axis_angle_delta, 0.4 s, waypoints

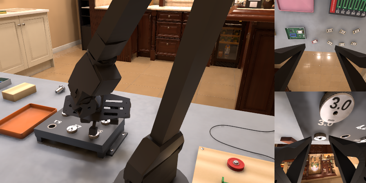R 263 -282 55, 69 16 -70, -24 97 -2, 37. L 397 470 239, 1 -2 -100, 1 100 -2, 66. Camera -205 -539 370, 86 31 -41, 34 -94 1

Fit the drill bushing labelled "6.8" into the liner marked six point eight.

right position: 0.1 -0.1 1.7; rotation: -0.70 0.65 0.30 2.0; gripper: 5.4
left position: 0.0 0.0 0.0
